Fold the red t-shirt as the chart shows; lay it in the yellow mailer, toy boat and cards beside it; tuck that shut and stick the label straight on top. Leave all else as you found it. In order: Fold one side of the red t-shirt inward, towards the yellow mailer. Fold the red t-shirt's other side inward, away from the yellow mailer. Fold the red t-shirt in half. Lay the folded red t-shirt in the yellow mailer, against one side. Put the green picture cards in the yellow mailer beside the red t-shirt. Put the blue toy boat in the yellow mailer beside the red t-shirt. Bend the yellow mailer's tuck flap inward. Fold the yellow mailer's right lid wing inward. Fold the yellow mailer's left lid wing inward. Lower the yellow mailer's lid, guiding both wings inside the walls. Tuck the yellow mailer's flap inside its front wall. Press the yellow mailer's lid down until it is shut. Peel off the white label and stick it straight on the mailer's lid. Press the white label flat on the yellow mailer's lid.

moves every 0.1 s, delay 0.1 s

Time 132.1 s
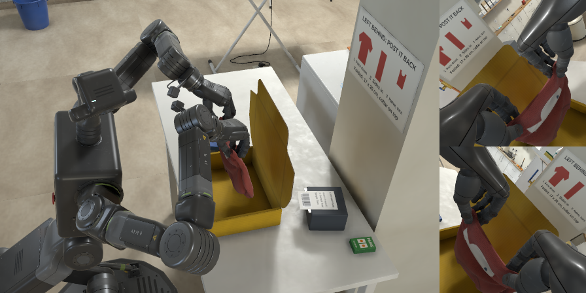C541 R508722501513598511576483562003t514533626i518550625m504552625r487548622l473549610e484704406 L501722530517599497403517518003t516463625i522444626m503446626r487451622l472451609e449698611

hold
hold
hold
hold
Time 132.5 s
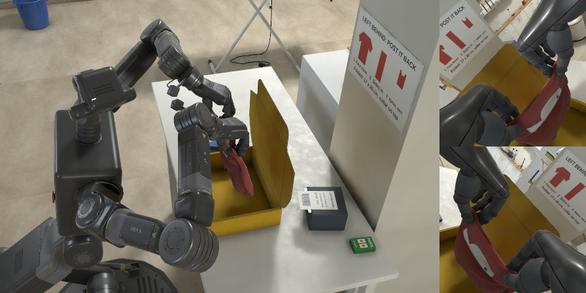C541 R508722502513598511576483562003t514533626i518550625m504552625r487548622l473549610e484704405 L501722531517599497403517518003t516463625i522444626m503446626r487451622l472451609e450698611

hold
hold
hold
R499499501 L499499501
